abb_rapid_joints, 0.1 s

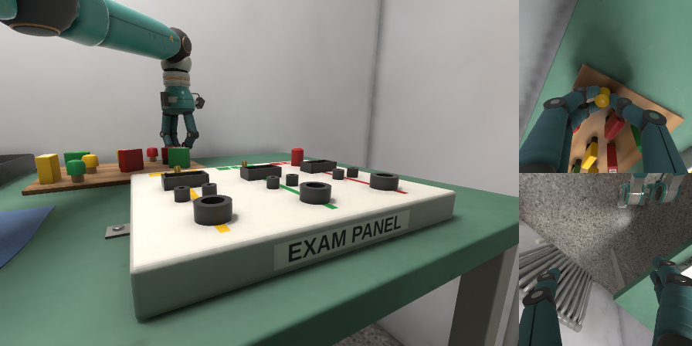R joints 46 125 11 131 -50 87 142, 334 -286 155, 0 0 -100, 0 100 0, 126, tips 0 -75 146, 12 74 147, -12 74 147. L joints 117 51 -71 29 -92 95 -105, 702 352 34, 0 0 -100, -32 -95 0, 7, tips 0 11 144, 12 -15 146, -12 -12 146. Torso joints 324. Base. Head 14 12. Camera 178 23 99, 95 24 -20, 25 -97 0
T_ROB_R: MoveAbsJ [46.3,124.7,10.8,131.0,-49.7,86.8,141.7], vmax, fine, tool0;
T_ROB_R: g_MoveTo 126.1;
T_ROB_R: Set_thumb [0.0,-74.9,145.6];
T_ROB_R: Set_index [11.5,73.6,146.7];
T_ROB_R: Set_middle [-11.5,73.6,146.7];
T_ROB_L: MoveAbsJ [116.8,50.8,-71.1,28.5,-91.6,94.7,-105.0], vmax, fine, tool0;
T_ROB_L: g_MoveTo 7.2;
T_ROB_L: Set_thumb [0.0,11.1,143.8];
T_ROB_L: Set_index [11.5,-14.8,146.1];
T_ROB_L: Set_middle [-11.5,-11.6,146.2];
Set_torso [323.8];
Set_base [0.0,0.0,0.0];
Set_head [14.3,11.6];

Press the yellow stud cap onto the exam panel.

T_ROB_R: MoveAbsJ [46.4,124.7,10.8,131.0,-49.8,86.8,141.8], vmax, fine, tool0;
T_ROB_L: MoveAbsJ [118.1,50.5,-71.2,27.3,-91.7,95.8,-105.6], vmax, fine, tool0;
T_ROB_L: g_MoveTo 0.0;
T_ROB_L: Set_thumb [0.0,-20.5,123.1];
T_ROB_L: Set_index [11.5,13.1,131.2];
T_ROB_L: Set_middle [-11.5,14.8,131.9];
Set_head [14.1,11.6];
